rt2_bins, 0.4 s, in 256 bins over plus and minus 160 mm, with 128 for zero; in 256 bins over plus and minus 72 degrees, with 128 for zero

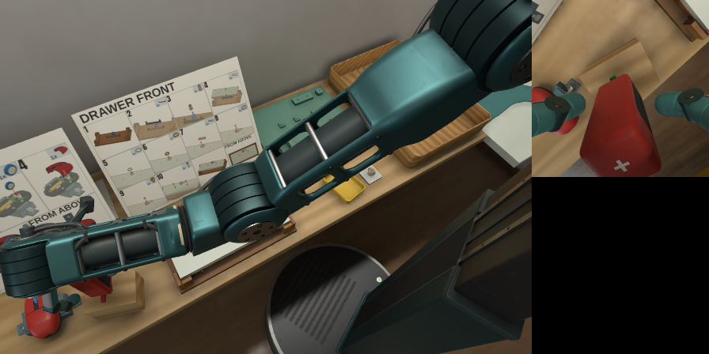R 463 411 189, 0 0 -100, -98 21 0, 65, tips 0 -41 149, 36 21 148, -35 20 148. Base. Camera 103 384 831, 28 -45 -85, -82 -57 3

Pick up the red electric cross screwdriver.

0 128 128 91 128 128 128 142 128 128 128 128 128 128 128 128 128 128 128 128
